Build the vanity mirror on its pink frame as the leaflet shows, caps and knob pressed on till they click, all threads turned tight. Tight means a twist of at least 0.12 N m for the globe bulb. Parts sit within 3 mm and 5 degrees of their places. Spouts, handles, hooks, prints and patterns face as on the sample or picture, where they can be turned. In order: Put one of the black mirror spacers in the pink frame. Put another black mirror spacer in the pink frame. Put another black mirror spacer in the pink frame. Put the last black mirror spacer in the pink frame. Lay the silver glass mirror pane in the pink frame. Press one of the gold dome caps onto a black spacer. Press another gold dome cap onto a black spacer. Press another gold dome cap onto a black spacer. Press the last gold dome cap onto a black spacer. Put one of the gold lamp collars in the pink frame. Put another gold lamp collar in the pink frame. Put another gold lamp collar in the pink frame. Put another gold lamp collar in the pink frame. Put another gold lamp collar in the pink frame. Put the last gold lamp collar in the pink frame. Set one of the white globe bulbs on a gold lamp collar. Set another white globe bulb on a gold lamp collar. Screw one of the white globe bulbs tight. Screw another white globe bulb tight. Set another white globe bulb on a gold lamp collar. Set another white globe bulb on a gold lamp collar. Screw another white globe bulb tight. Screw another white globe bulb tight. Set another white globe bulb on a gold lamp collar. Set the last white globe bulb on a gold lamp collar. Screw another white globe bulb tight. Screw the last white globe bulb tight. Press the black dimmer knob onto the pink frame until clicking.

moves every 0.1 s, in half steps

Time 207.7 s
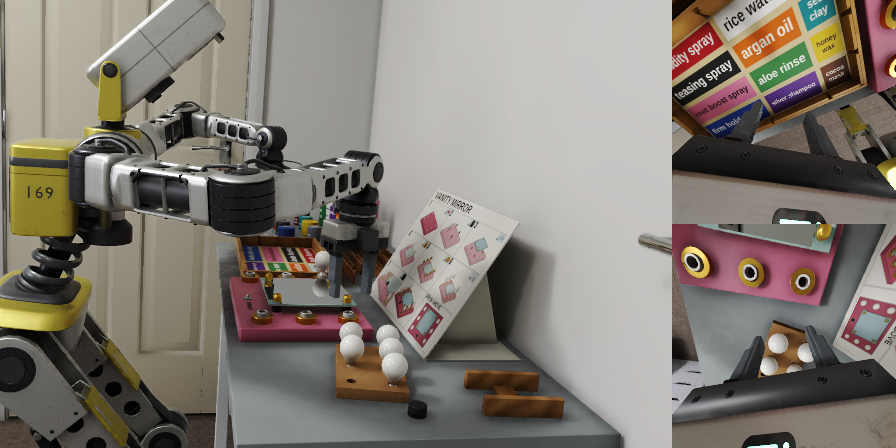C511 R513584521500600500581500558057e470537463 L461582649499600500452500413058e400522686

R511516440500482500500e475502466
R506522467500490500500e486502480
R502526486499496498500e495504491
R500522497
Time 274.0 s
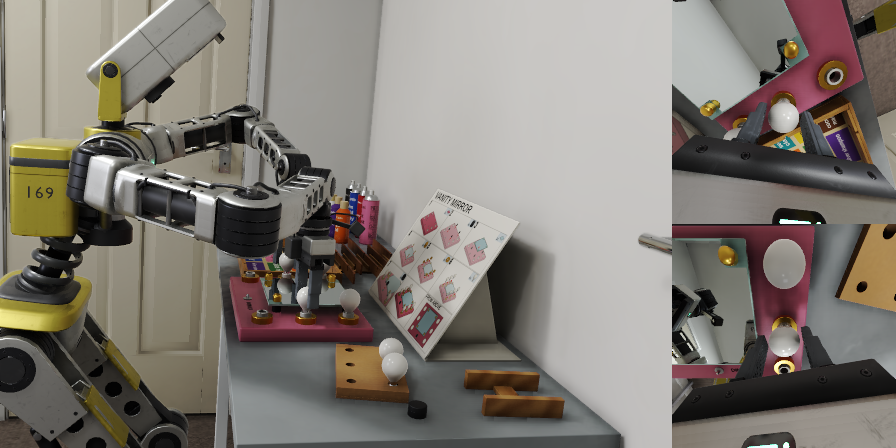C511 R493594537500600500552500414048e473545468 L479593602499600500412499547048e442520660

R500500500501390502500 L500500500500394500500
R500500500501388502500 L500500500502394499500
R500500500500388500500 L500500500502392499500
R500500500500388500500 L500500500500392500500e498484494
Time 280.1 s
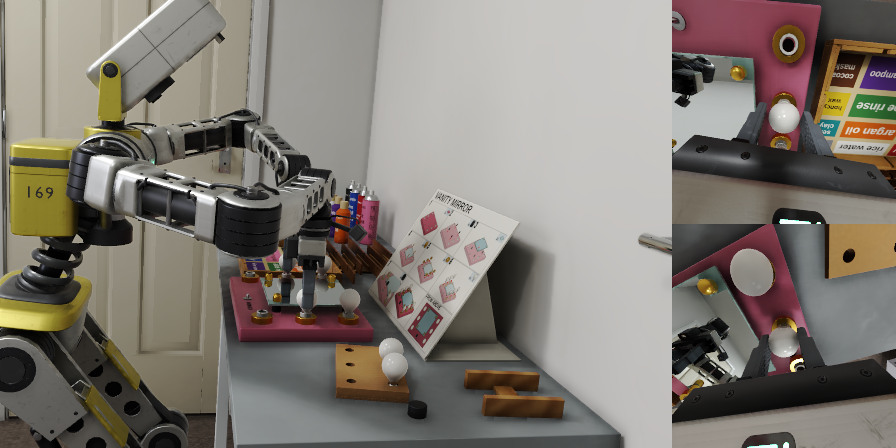C511 R493594537500600500506500400037e473545468 L480594602500600500484500599048e442522661

L500500500500388500500
L500500500500390500500
L500500500500390500500e499486496
L500500500500388500500
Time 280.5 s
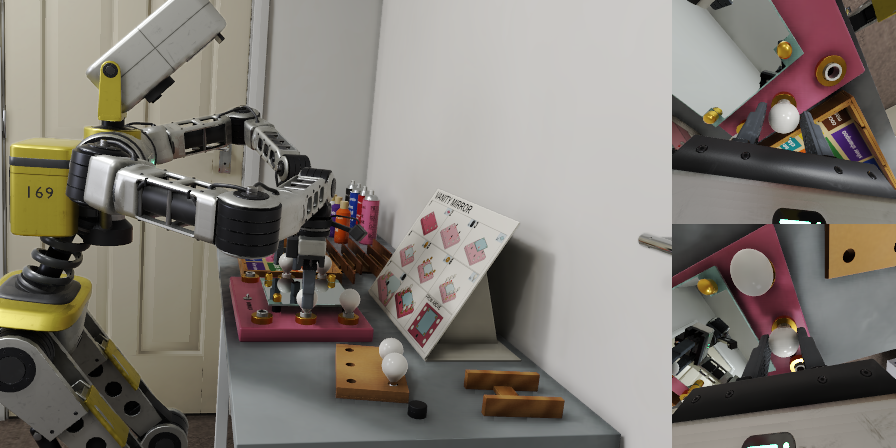C511 R493594537500600500506500400037e473545468 L479594602500600500423500564048e442520661

L500498500500388500500
L498500501501388502500e501486494
L500500500500390500500
L500500500502390499500
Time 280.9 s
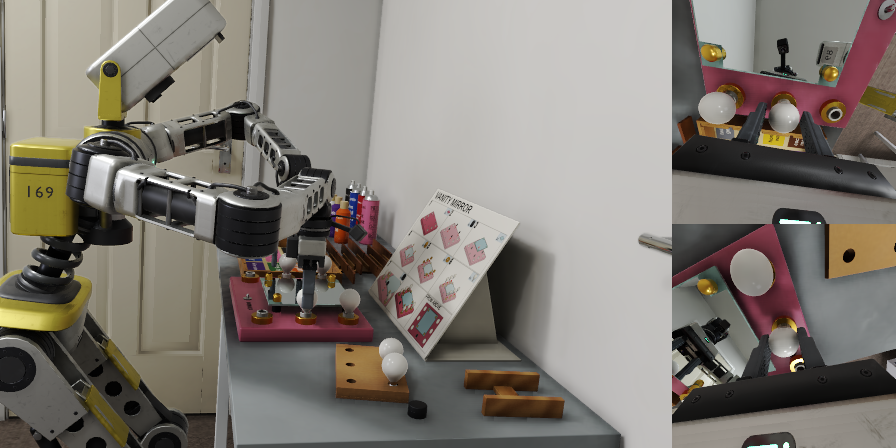C511 R493594537500600500506500400037e473545468 L480594602500600500403500476048e442517660

L498500501502388499500e499484493
L500500500500388500500
L500500500500390500500
L500500500500390500500e500482490
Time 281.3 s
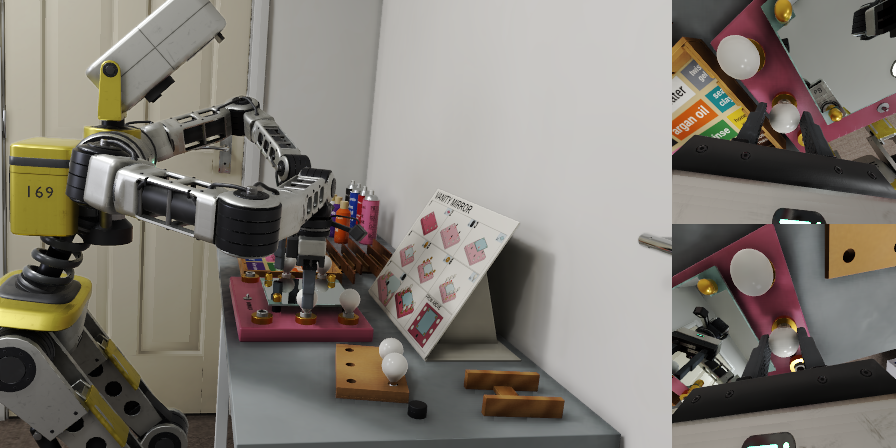C511 R493594537500600500506500400037e473545468 L480594602500600500452500412048e442515658

L500500500500388500500
L500498500500388500500
L500500500500388500500
L500500500502390499500e499478486
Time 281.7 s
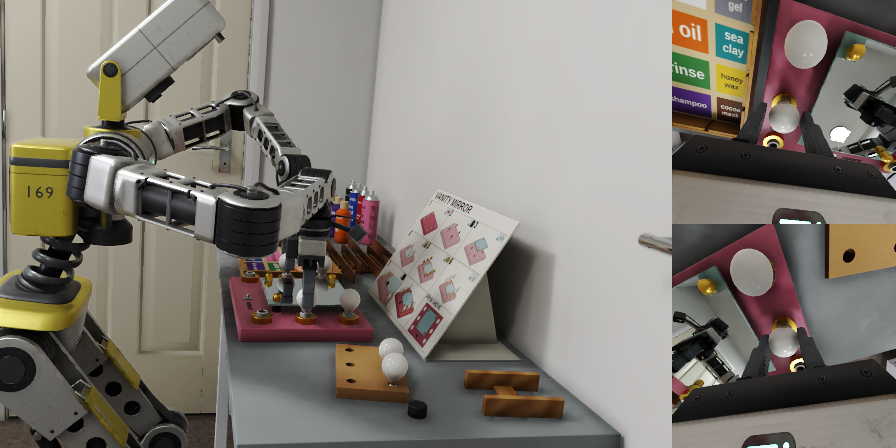C511 R493594537500600500506500400037e473545468 L480594602500600500523500403048e442511657

L500500500502390499500
L500498500500390500500
L500500500500396500500
L500500500500408500500
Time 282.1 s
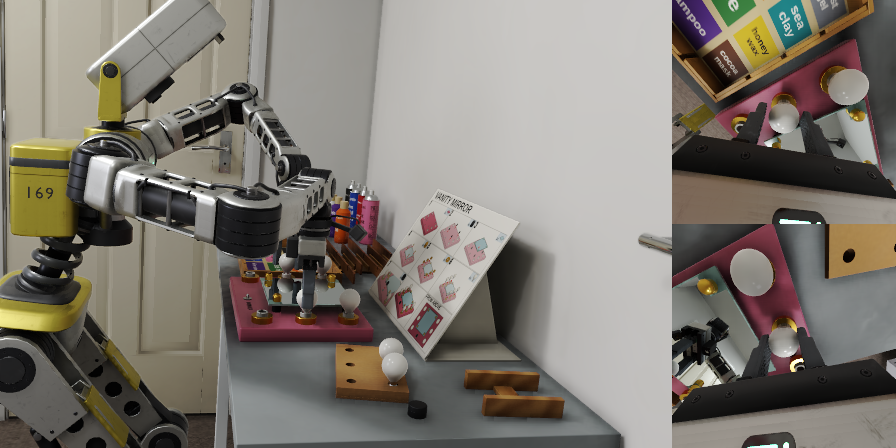C511 R493594537500600500506500400037e473545468 L480594602500600500591500459048e441506654

L500500500500444500500
L498500501500480500500
L498500501
hold
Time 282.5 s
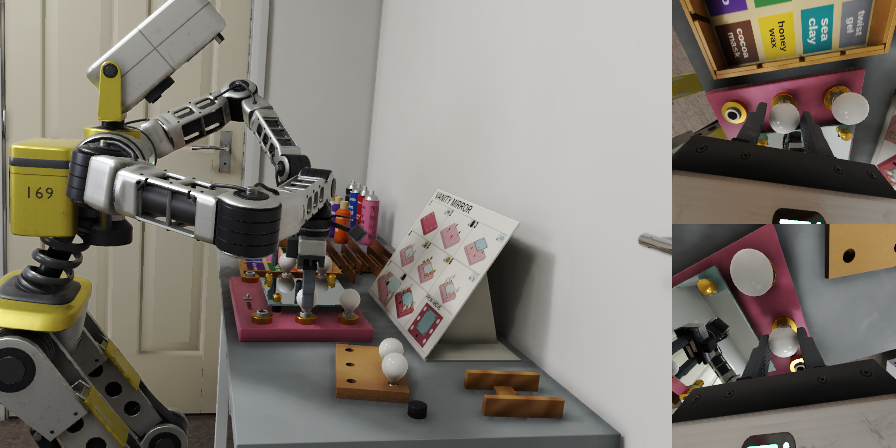C511 R493594537500600500506500400037e473545468 L479594602500600500599500483048e441505653

L500500500500506500488
L500500500500534500500e501502502
L500500500500566500500
L500500500500590500497
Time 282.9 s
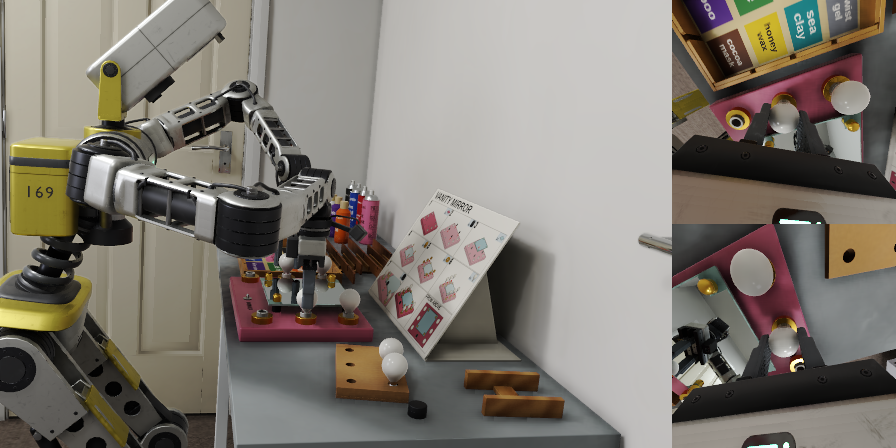C511 R493594537500600500506500400037e473545468 L480594602500600500591500459037e442506653

L500500500498604501500
L500500500498610501500
L500500500500610500500e500516510
L500500500500610500500
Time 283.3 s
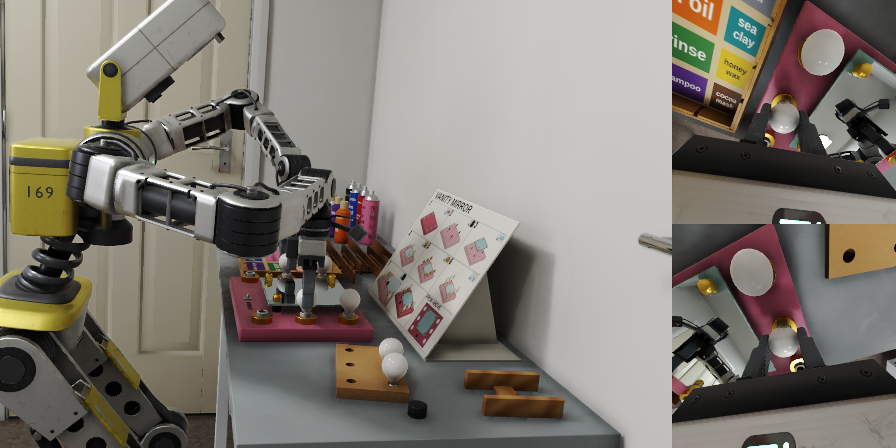C511 R493594537500600500506500400037e473545468 L480594602500600500534500406037e442511656

L500500500500612500500
L498500501500612500500
L498500501500610500500e499512508
L498500501500610500500
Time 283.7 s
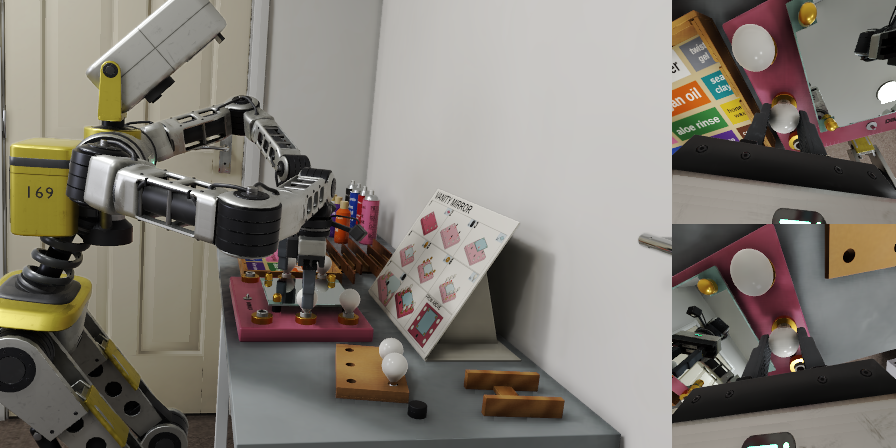C511 R493594537500600500506500400037e473545468 L480594602500600500454500411037e442514658

L500500500500612500500
L500500500500612500500
R498500501500506500500 L498500501498608501500e499512506
R498500501500544500500 L498500501498598501500
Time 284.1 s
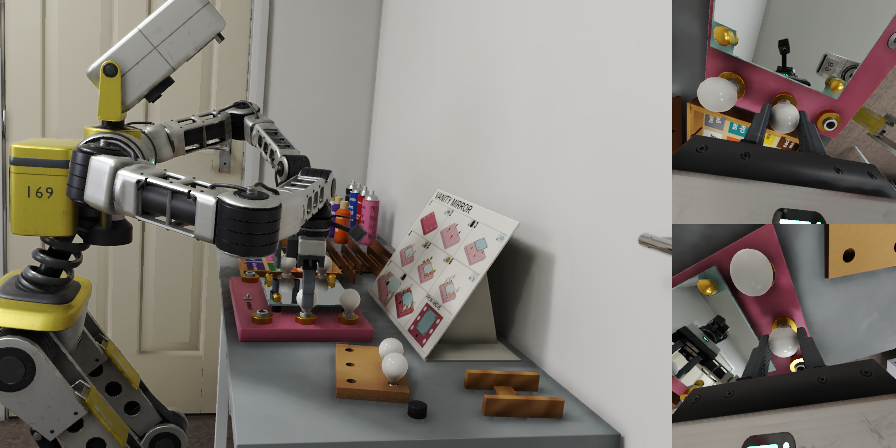C511 R493594537500600500505500400037e473545468 L480594602500600500404500473037e442518660

R498500501500580500500 L498500501500582500500
R498500501500562500500 L498500501501548502500
L500500500501516502500
hold
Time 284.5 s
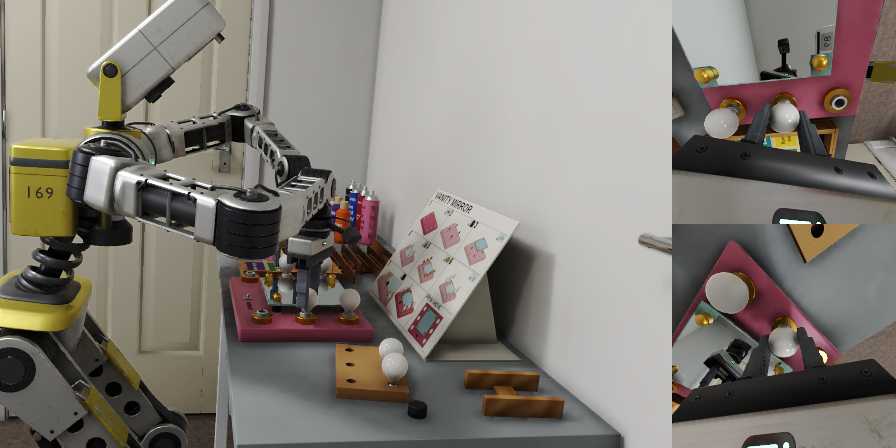C511 R493594537500600500466500406037e473546468 L480594602500600500401500512037e442519660

hold
R498500501500546500500 L498500501500546500500
R498500501500584500500e499496498 L498500501500584500500e498504504
R498500501500564500500 L500500500498564501500
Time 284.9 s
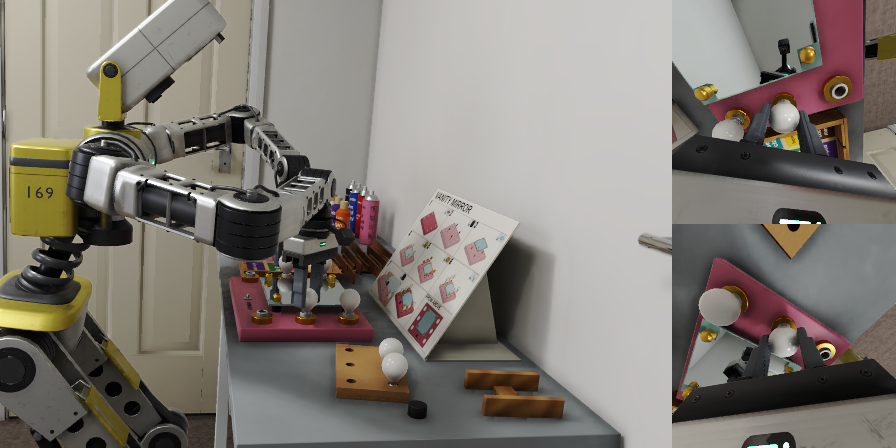C511 R493594537500600500439500420037e473546468 L479594602500600500409500541036e442520660

R498500501500524500500
L500500500500506500500
hold
R498500501500508500500 L500500500500502500496
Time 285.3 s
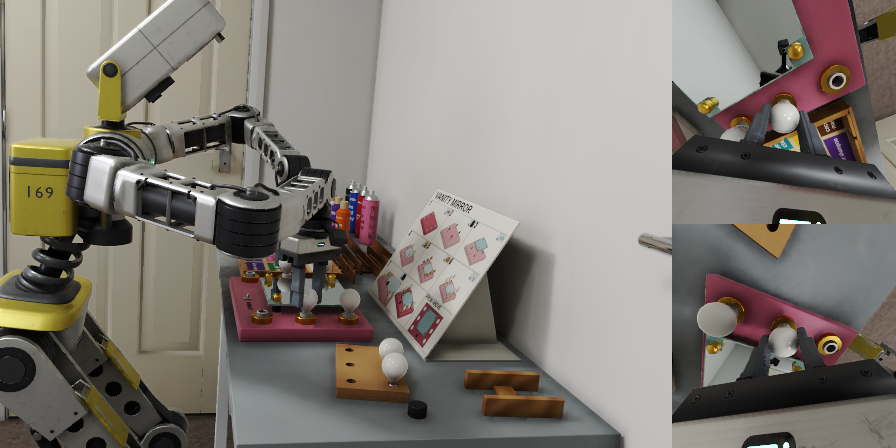C511 R493594537500600500431500428037e473545468 L480594602500600500414500550036e442520661

R498500501500546500500 L500500500500502500508
R498500501500578500500
R498500501500560500500
R498500501500524500500
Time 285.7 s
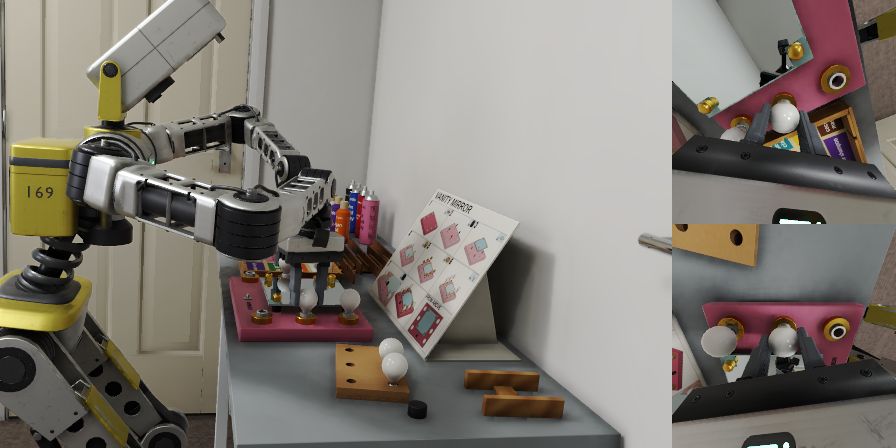C511 R493594537500600500409500459037e473546468 L480594602500600500414500550036e442520661

hold
hold
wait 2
R498500501500544500500
R498500501500582500500
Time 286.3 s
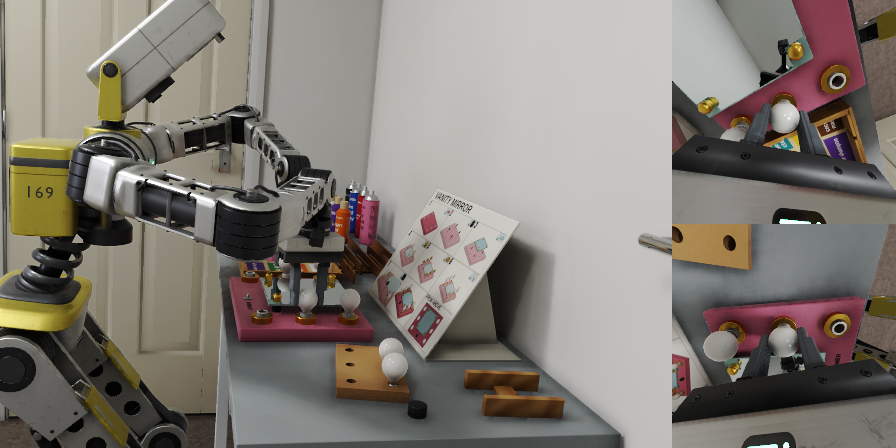C511 R493594537500600500404500473037e473546469 L480594602500600500414500550036e442520661

R498498501500562500500
hold
R500498497500508500500
hold
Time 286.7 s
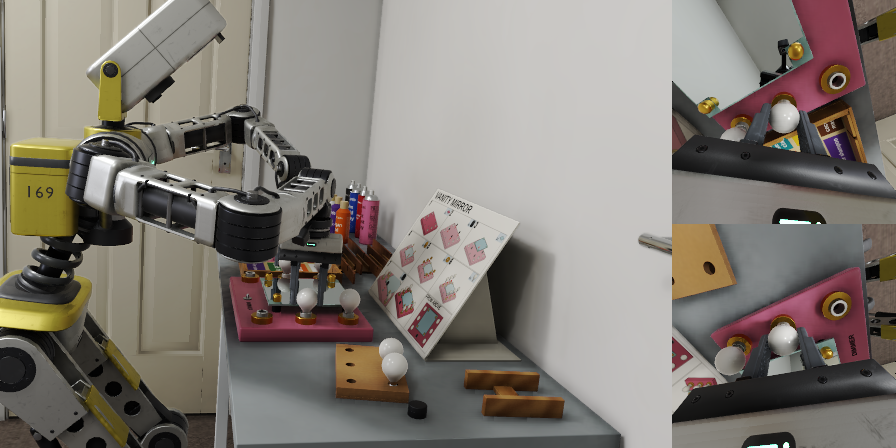C511 R493594538500600500400500498037e473547469 L480594602500600500414500550036e442520661

R499500496500504500515 L498500501500502500515
hold
L500500500
hold
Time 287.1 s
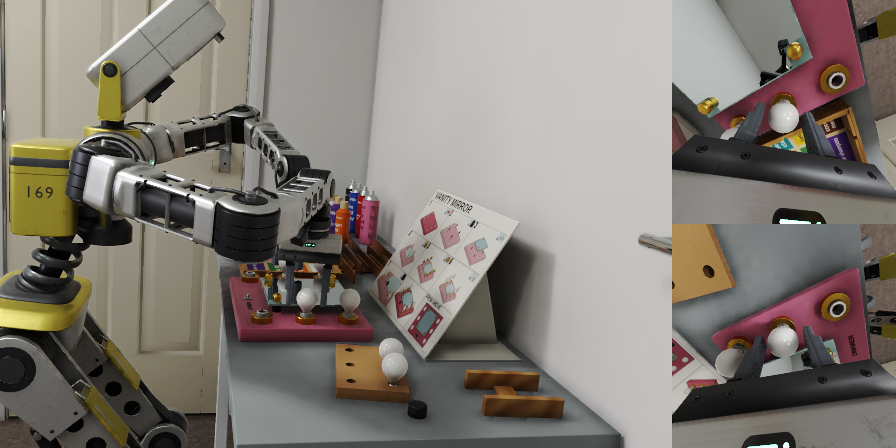C511 R493594537500600500400500500052e473547468 L479594602500600500414500551051e442520661

hold
hold
R500482500500498500506 L500480500500496500500
R500462500500496500500 L501458502500490500500
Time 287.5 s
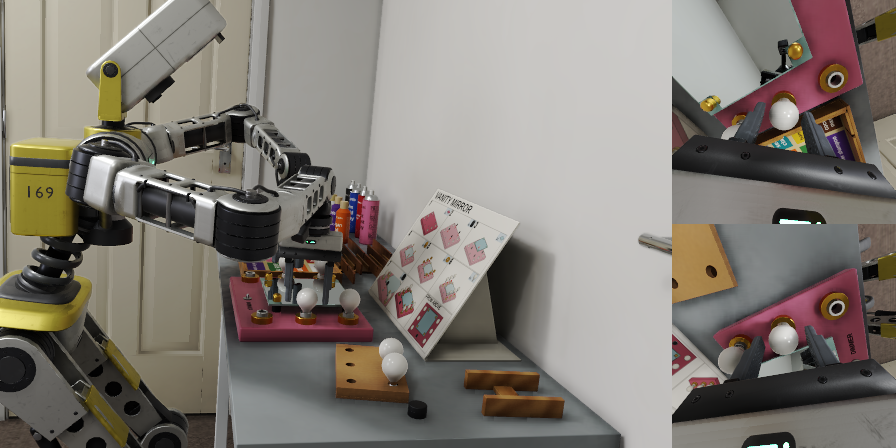C511 R493593537500600500400500499057e473546468 L480593602500600500413500550051e442519661

R503442497500488500500 L502438506500480500500
R510432490500480500500 L507430518501470502500
R522436477500476500500 L517436537500466500500
R535452461498474501500 L525456557500464500500
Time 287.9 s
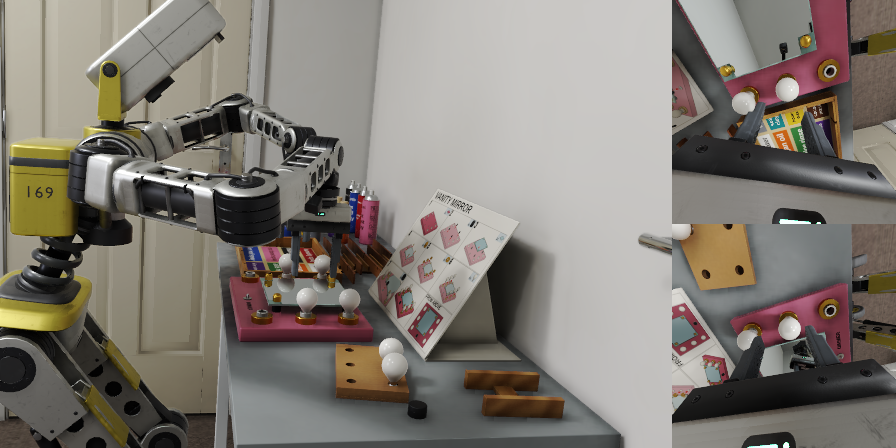C511 R496579535500600500401500487058e473540468 L481579606500600500405500532051e438514663

R551478446498472501500 L532482572500464500500e475494520
R560502434500472500500e482496471 L536504576500464500500
R566516429500470500500e481496469 L537514578500464500500
R566520429500470500500e483500475 L536518579501464502500
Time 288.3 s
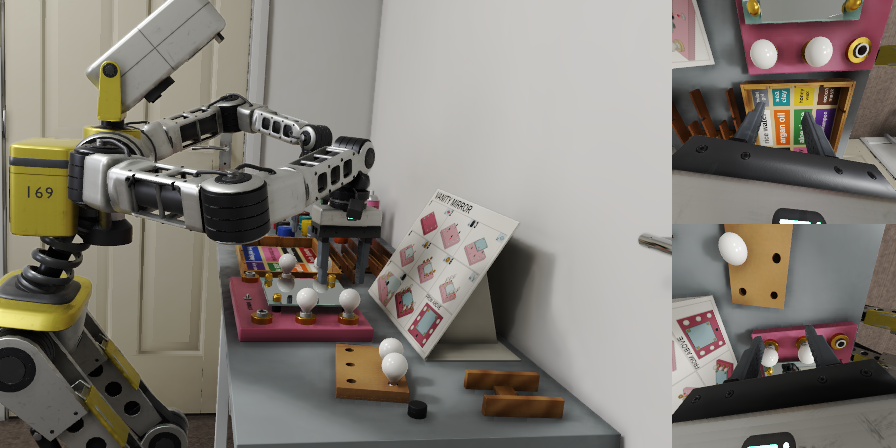C511 R510578519499600500407499463058e469539462 L490578624499600499400499502051e434514667

R566522429500468500500 L533518576503464500500
R565522427499468498500 L530516569502468499500
R563522431500470497500 L523512551502476499500
R559520437500472497500 L516508536500484500500
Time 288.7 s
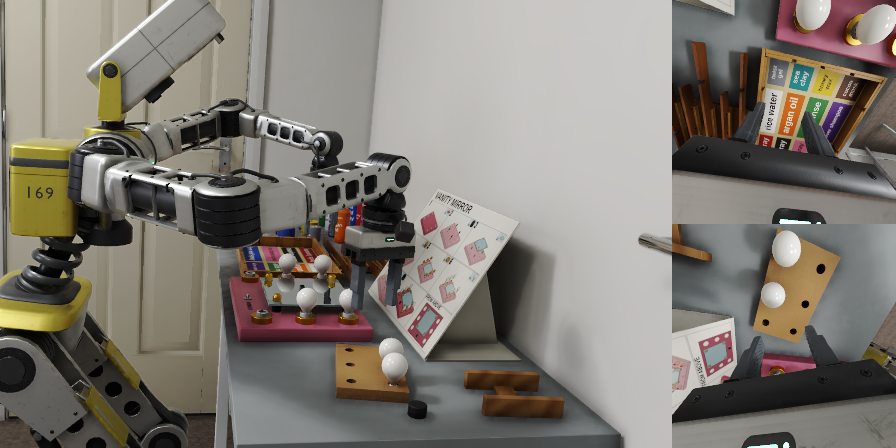C511 R522583506500600500416500445058e468540460 L495581636499600500402499482051e432517669

R550520447500476500500 L508502517500492500500
R535522461500482500500
R519524479499488498500 L500500500
R507524492
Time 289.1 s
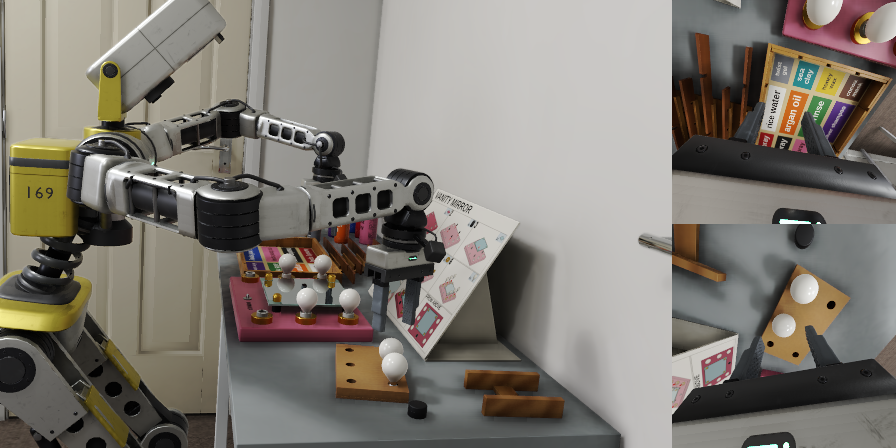C511 R530588497500600500425500434058e468541460 L496581638499600500402499478051e432518670

R503518500
R500510500
R498504501
hold
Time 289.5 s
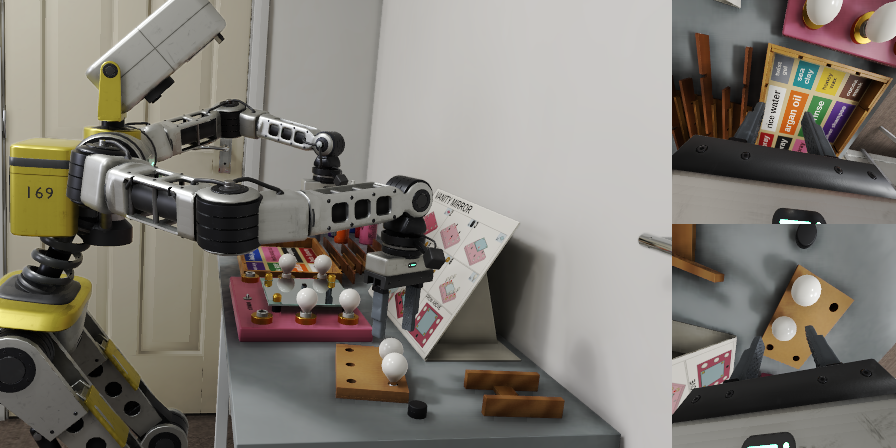C511 R530590497500600500425500434058e468542460 L496581638499600500402499479051e432518670

hold
hold
R500508500
R498516501
R498520501
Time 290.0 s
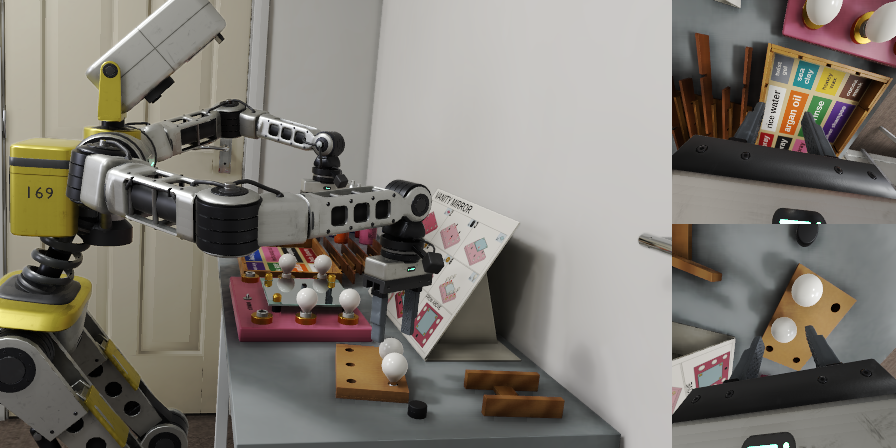C511 R529592497500600500425500434058e468543460 L496581638499600500402499479051e432518670

R500520500
R500522500
R500522500
R500522500
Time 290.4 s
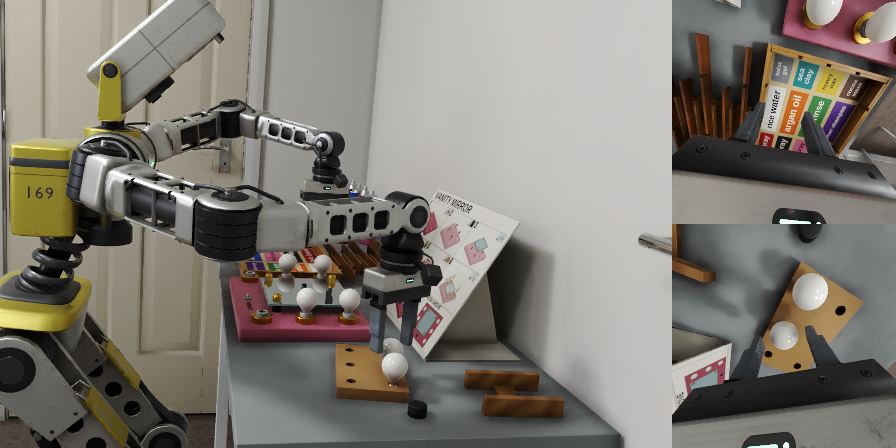C511 R529596497500600500425500434058e467545460 L496581638499600500402499479051e432518670

R500520500
R500516500
R501510502
hold
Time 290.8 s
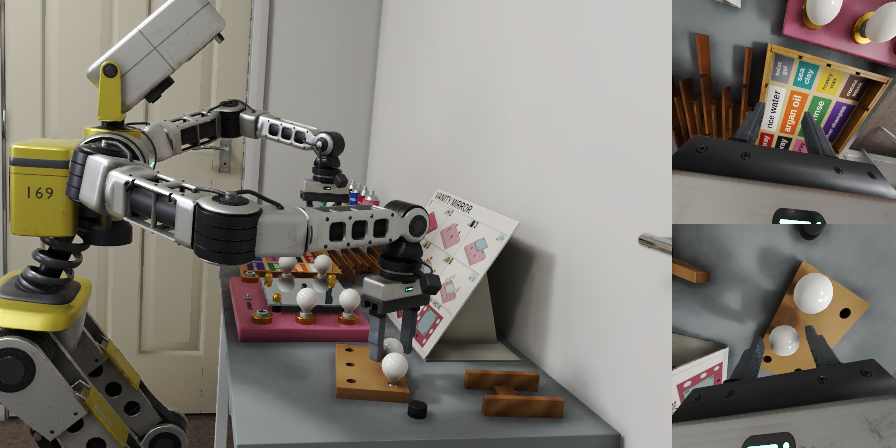C511 R530600497500600500425500434058e467546460 L496581638499600500402499479051e432518670

hold
hold
R500500500500500500477
hold
hold
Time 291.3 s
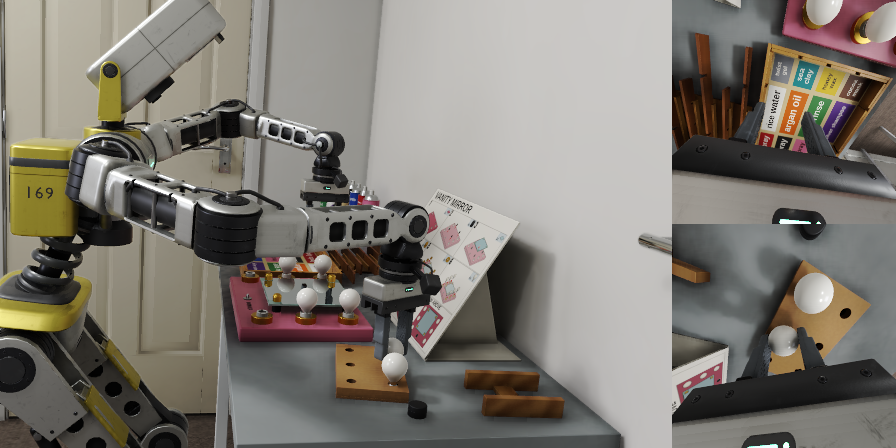C511 R530600497500600500425500434037e467546460 L496581638499600500402499479051e432518670

R500500500500500500497
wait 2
R500478500
R500454500500498500500
R498424501500486500500
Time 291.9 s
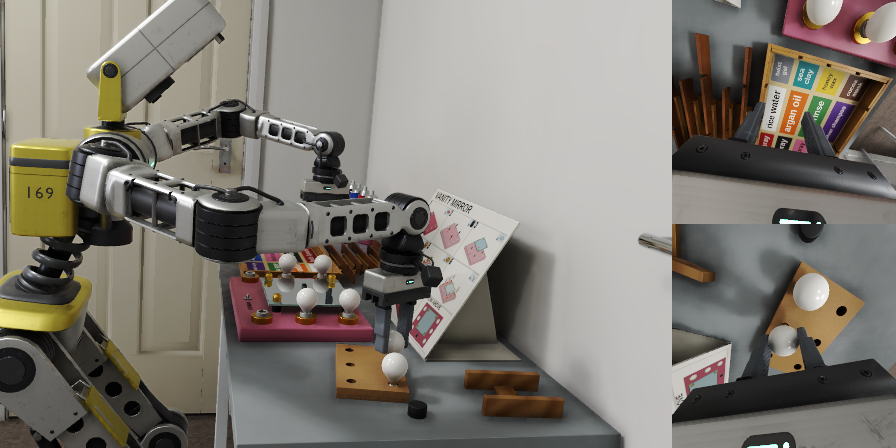C511 R530595497500600500425500434037e468544460 L496581638499600500402499479051e432518670

R495406504500474500500
R488398517500468500500
R476406534500468500500
R460428558500468500500
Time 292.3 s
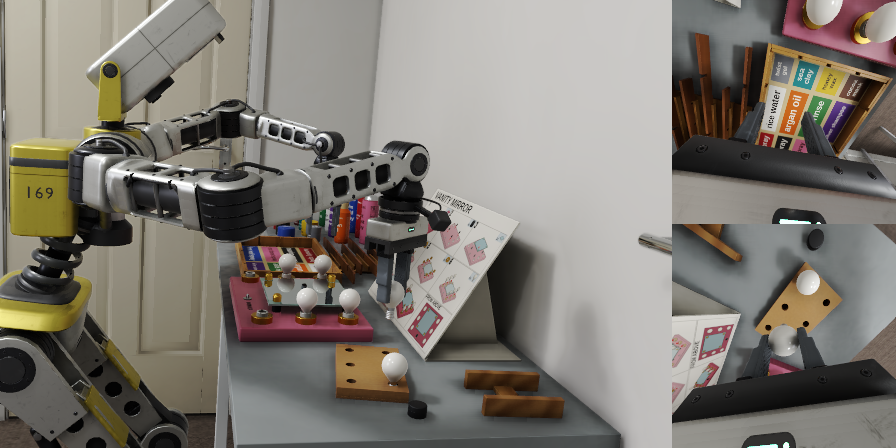C511 R528577500500600500439500421037e469537461 L496581638499600500402499479051e432518670

R448454575500466500500e507472512
R440480585500466503500e510476515
R435496588500466503500e511484520
R435506591501466502500
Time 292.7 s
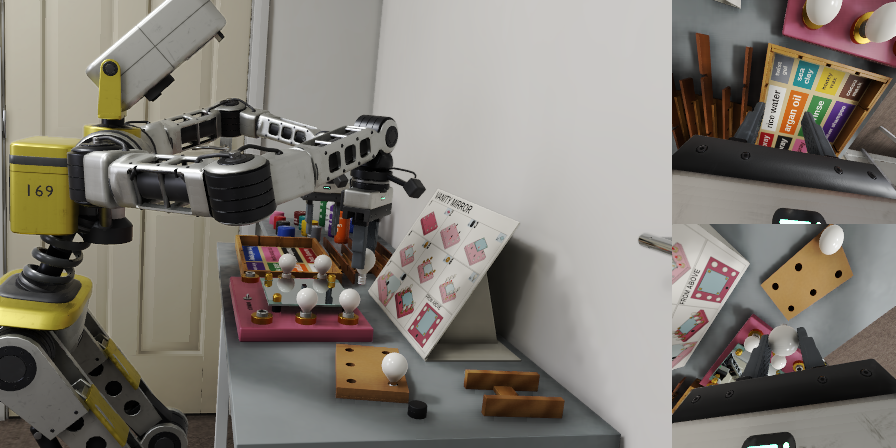C511 R516568516500600500461500408037e471532465 L496581638499600500402499479051e432518670

R435506591500466500500
R434502594500466500500e521482539
R435504591501466502500e522476546
R435504591501468502500
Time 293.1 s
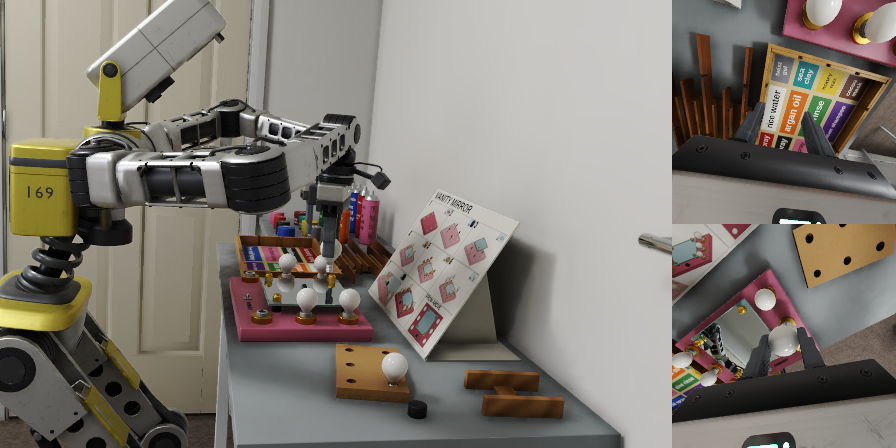C511 R500569539500600500489500401037e475529473 L496581638500600500402500479051e432518670

R435506591501466502500
R436504593503466500500
R435504591500466500500
R435506591500466500500
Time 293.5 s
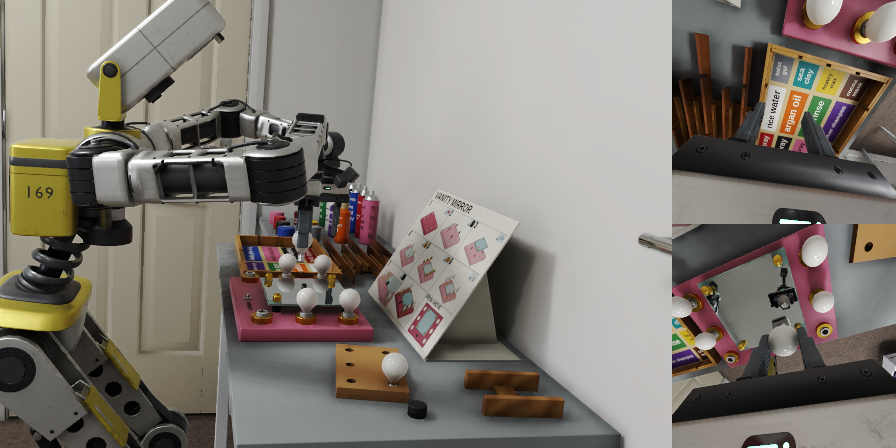C511 R486571559500600500514500401037e481529488 L496581638499600500402499479051e432518670

R435504591500466500500
R436504590501466502500
R436504590501466502500
R438506589501468502500
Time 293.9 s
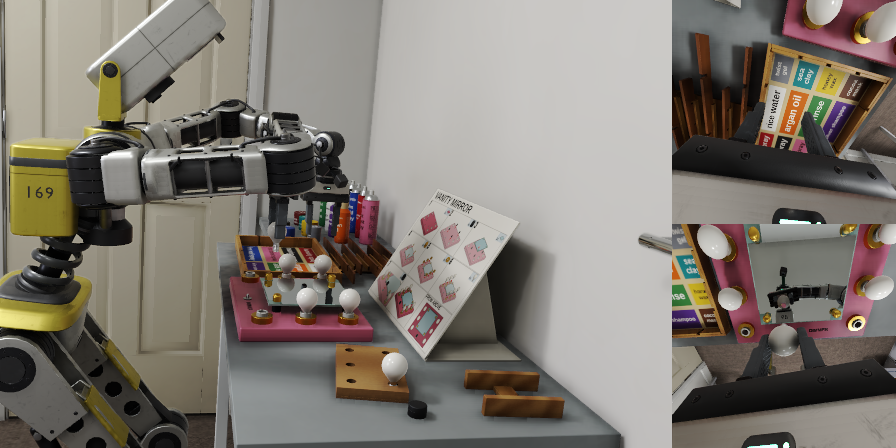C511 R474571576500600500536500407037e482528508 L496581638499600500402499479051e432518670

R441506583502470499500
R450514569502474499500
R461524554500478500500
R473542537501478502500
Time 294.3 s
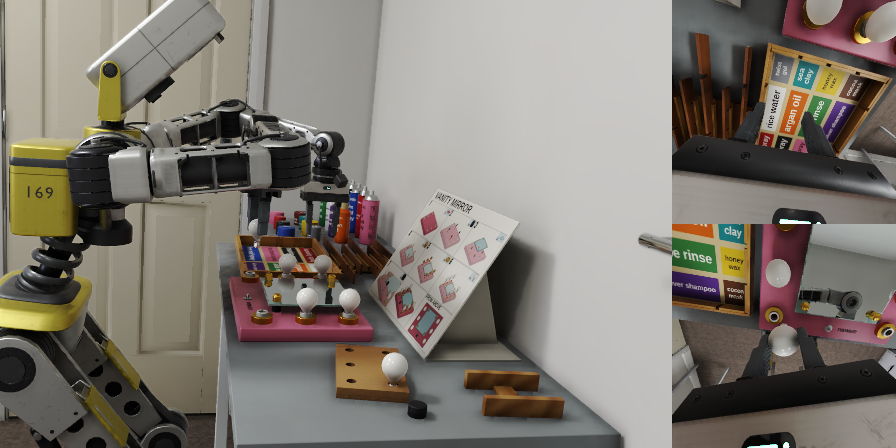C511 R462575594500600499557499418037e480529525 L496581638499600500402499479051e432518670

R485554523503480500500
R493550511502486499500
R497538503500492500500
R500524500
